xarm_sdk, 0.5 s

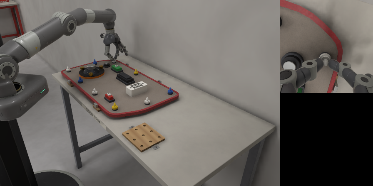R 287 759 929, 4 8 -100, 51 85 8, 9, tips 0 -18 176, 30 108 170, 0 14 178, -30 95 176. Base. Camera 814 -749 1516, -20 85 -48, 98 21 -2
arm.set_servo_cartesian([287.3, 759.4, 929.1, 175.2, -0.3, 149.1])
arm.set_gripper_position(49)
arm.move_thumb(0.0, -17.9, 175.9)
arm.move_index(30.3, 107.7, 170.4)
arm.move_middle(0.0, 14.1, 178.1)
arm.move_ring(-30.3, 95.0, 175.8)
base.move(0.0, 0.0, 0.0)

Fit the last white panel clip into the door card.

arm.set_servo_cartesian([278.3, 729.1, 978.9, 175.2, -0.3, 149.1])
arm.set_gripper_position(331)
arm.move_thumb(0.0, -43.0, 175.3)
arm.move_index(30.3, 120.8, 159.9)
arm.move_middle(0.0, 40.9, 177.9)
arm.move_ring(-30.3, 120.9, 160.3)
